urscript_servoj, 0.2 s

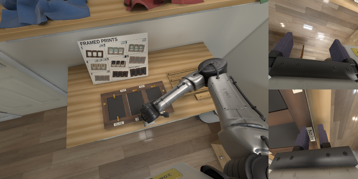R joints 70 36 -113 133 53 -77 21, 283 -120 871, 0 0 -100, -99 12 0, 26. L joints 35 131 -11 139 134 -84 29, 220 380 1282, 0 0 -100, 0 -100 0, 94. Torso joints 475. Base. Head -20 66. Camera 216 -20 1521, 38 -14 -91, -34 -94 0
servoj([1.2204, 0.6265, -1.9698, 2.3208, 0.9329, -1.3523, 0.3697]) # right
rq_move(184) # right
servoj([0.6187, 2.2926, -0.1906, 2.4260, 2.3464, -1.4612, 0.5096]) # left
rq_move(0) # left
set_torso([0.475])
set_base([0.000, 0.000, 0.0000])
set_head([-0.3481, 1.1512])

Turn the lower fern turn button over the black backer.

servoj([1.2031, 0.6505, -1.9872, 2.3051, 0.9051, -1.3306, 0.3468]) # right
servoj([0.6174, 2.2929, -0.1899, 2.4255, 2.3456, -1.4617, 0.5095]) # left
set_base([0.000, 0.000, 0.0001])
